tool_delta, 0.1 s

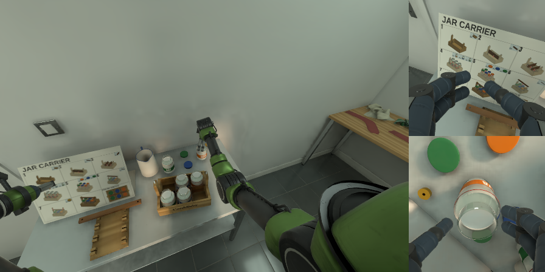R -16 692 704, -14 99 3, -17 0 -99, 63, tips 0 -40 146, 12 39 146, -12 40 146. L -572 478 269, -44 64 63, 82 0 57, 18, tips 0 18 145, 12 -17 147, -12 -17 147. Base. Head -20 41. Camera 808, 0 66 75, 100 0 0

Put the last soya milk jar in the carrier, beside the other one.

R500500500500500500487t500509500i500491500m500491500 L500500500t500500500m500500500 B500500500
